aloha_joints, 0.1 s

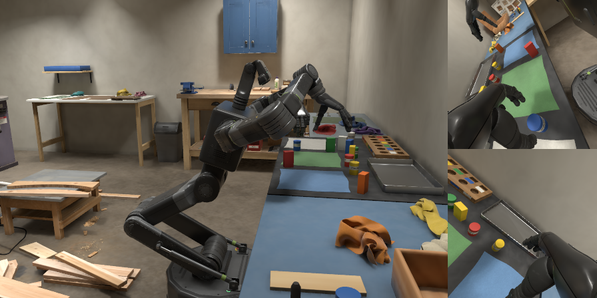R joints 137 52 -77 117 -91 98 -116, 484 -195 193, 0 0 -100, 100 0 0, 96, tips 15 -12 123, 21 106 124, 4 106 125, -13 107 122, -28 104 102. L joints 126 80 -81 129 124 -74 -21, 367 223 94, 0 0 -100, -26 96 0, 65, tips 15 -7 124, 23 -87 126, 6 -87 125, -10 -40 66, -22 -39 59. Torso joints 101. Base. Camera 320 -1647 459, -17 96 -24, 99 17 -2
[2.203, 1.400, -1.406, 2.257, 2.170, -1.300, -0.375, 0.67, 0.015, -0.007, 0.124, 0.023, -0.087, 0.126, 0.006, -0.087, 0.125, -0.010, -0.040, 0.066, -0.022, -0.039, 0.059, 2.386, 0.912, -1.349, 2.038, -1.595, 1.709, -2.027, 1.00, 0.015, -0.012, 0.123, 0.021, 0.106, 0.124, 0.004, 0.106, 0.125, -0.013, 0.107, 0.122, -0.028, 0.104, 0.102, 0.101, 0.000, 0.000, 0.000]

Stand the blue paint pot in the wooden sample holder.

[2.162, 1.425, -1.427, 2.278, 2.138, -1.265, -0.404, 0.67, 0.015, -0.008, 0.124, 0.024, -0.089, 0.125, 0.006, -0.086, 0.125, -0.010, -0.040, 0.067, -0.022, -0.039, 0.059, 2.386, 0.912, -1.349, 2.038, -1.595, 1.710, -2.027, 1.00, 0.015, -0.012, 0.123, 0.021, 0.106, 0.124, 0.004, 0.106, 0.125, -0.013, 0.107, 0.122, -0.028, 0.104, 0.102, 0.101, 0.000, 0.000, 0.000]
